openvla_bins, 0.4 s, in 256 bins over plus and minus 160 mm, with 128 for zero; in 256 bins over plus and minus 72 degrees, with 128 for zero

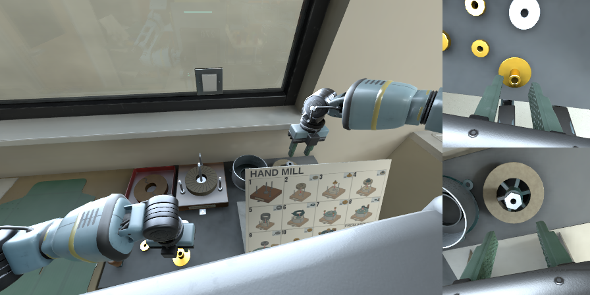R 292 20 650, 1 72 70, 100 -7 6, 51. L -125 294 509, 0 71 70, 100 0 1, 34. Base. Head -12 45. Camera 1436, 0 -71 -71

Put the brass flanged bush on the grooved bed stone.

128 128 128 128 128 128 118 128 133 126 130 124 123 79 128 128 128 128 128
